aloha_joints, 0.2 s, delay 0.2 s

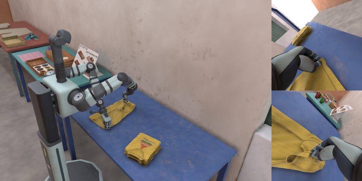R joints 115 17 30 81 2 -38 -79, 535 -88 103, -12 -7 -99, 18 98 -9, 0, tips 13 34 105, 19 42 106, 3 40 106, -11 39 102. L joints 100 -10 45 106 1 12 -71, 273 -165 12, -12 -9 -99, -2 100 -9, 0, tips 14 -38 101, 17 -50 105, 3 -49 104, -10 -45 102. Torso joints 735. Base. Camera -481 -1304 1151, 59 63 -51, 74 -68 2
[1.739, -0.179, 0.788, 1.855, 0.017, 0.206, -1.232, 0.00, 0.014, -0.038, 0.101, 0.017, -0.050, 0.105, 0.003, -0.049, 0.104, -0.010, -0.045, 0.102, 2.007, 0.289, 0.518, 1.411, 0.035, -0.663, -1.387, 0.00, 0.013, 0.034, 0.105, 0.019, 0.042, 0.106, 0.003, 0.040, 0.106, -0.011, 0.039, 0.102, 0.735, 0.000, 0.000, 0.000]

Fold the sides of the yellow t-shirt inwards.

[1.755, -0.176, 0.795, 1.871, 0.026, 0.206, -1.218, 0.00, 0.018, -0.067, 0.082, 0.016, -0.025, 0.093, 0.004, -0.037, 0.099, -0.010, -0.044, 0.102, 2.012, 0.279, 0.521, 1.410, 0.046, -0.663, -1.372, 0.00, 0.020, 0.074, 0.078, 0.014, 0.016, 0.089, 0.005, 0.027, 0.098, -0.011, 0.039, 0.102, 0.735, 0.000, 0.000, 0.000]
